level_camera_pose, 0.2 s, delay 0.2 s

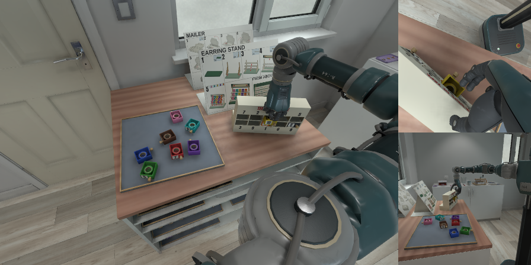R 279 434 526, 0 81 59, 10 59 -80, 51, tips 15 14 124, 24 80 125, 6 80 125, -10 40 66, -21 39 60. Base. Head -50 48. Camera 1422, 0 74 67, 100 0 0
R570608381500581559510559420051t500500500i500500500m500500500r500500500l500500500 B500500500 E500500

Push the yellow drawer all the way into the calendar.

R570610382504577564495564423051m501500500l501500500
